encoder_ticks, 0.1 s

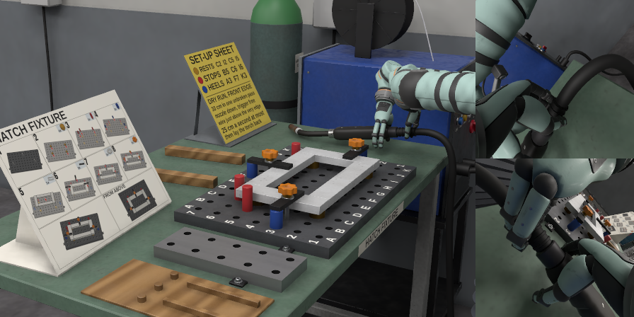R joints 61 43 -37 58 131 -107 -43, 565 -233 10, -5 0 -100, -9 100 0, 63, tips 13 2 104, 18 77 105, 3 77 105. L joints 94 -1 -78 49 108 -53 -9, 492 -240 41, 11 1 -99, -8 100 0, 10, tips 12 -28 104, 19 -49 105, 2 -53 105. Torso joints 252. Base. Camera -225 1660 623, 54 -78 -32, -82 -57 0
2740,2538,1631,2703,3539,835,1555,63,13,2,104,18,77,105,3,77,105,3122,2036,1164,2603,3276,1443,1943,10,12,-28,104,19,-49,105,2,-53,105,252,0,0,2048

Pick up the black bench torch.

2731,2530,1633,2696,3524,846,1539,63,13,2,104,18,78,105,3,77,105,3127,2039,1163,2609,3275,1441,1953,0,17,-62,85,16,-31,97,4,-34,95,253,0,0,2048
